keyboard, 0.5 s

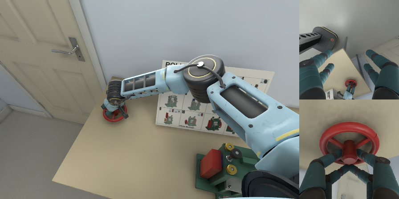R -181 596 423, -30 90 32, -74 0 -67, 23, tips 18 -19 130, 19 20 131, -19 5 126, -19 -6 125. L -457 357 82, 1 100 0, -72 0 69, 72, tips 19 44 131, 19 -44 131, -19 -44 131, -19 43 131. Base. Camera 1481, 0 78 62, 100 0 0

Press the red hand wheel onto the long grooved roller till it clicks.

R> a1 r5 x14 thumb 1 -6 3 index 0 8 5 middle 0 7 4 ring 0 -7 4
